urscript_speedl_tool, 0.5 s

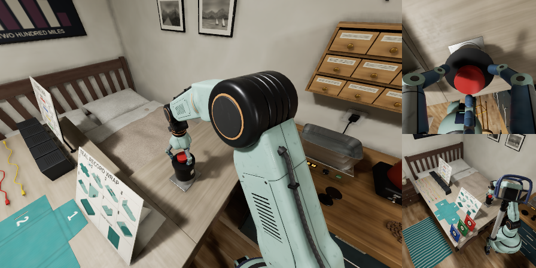R -88 539 450, 1 100 0, 99 -1 12, 80, tips 0 -48 146, 42 24 146, -41 24 146. Base. Camera 719, 0 66 75, 100 0 0

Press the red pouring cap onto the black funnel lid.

speedl(in_tool([-0.036, 0.018, -0.128, 0.19, 0.38, 0.00]), a=5)
rq_move(112)
set_thumb([0.000, 0.000, 0.000])
set_index([0.000, 0.000, 0.000])
set_middle([0.000, 0.000, 0.000])
set_base([0.000, 0.000, 0.000])
